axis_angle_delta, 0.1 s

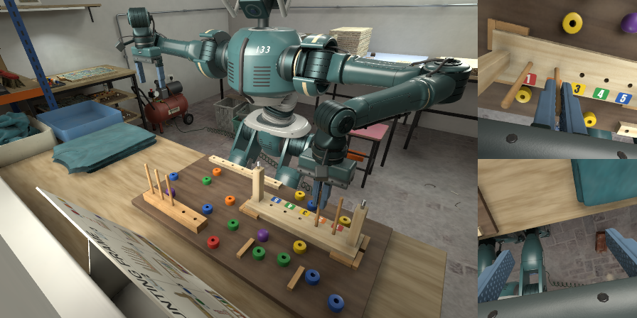R 285 -322 281, 0 0 -100, 0 -100 0, 110. L 371 391 121, 1 1 -100, 0 -100 -1, 7. Base. Camera 848 534 530, -66 -53 -52, -61 79 -3

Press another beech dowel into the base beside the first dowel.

right position: 0.1 0.1 0.1; rotation: -0.75 0.67 0.00 0.1
left position: -0.2 0.2 -0.1; rotation: -0.70 0.59 0.41 1.2; gripper: 2.2
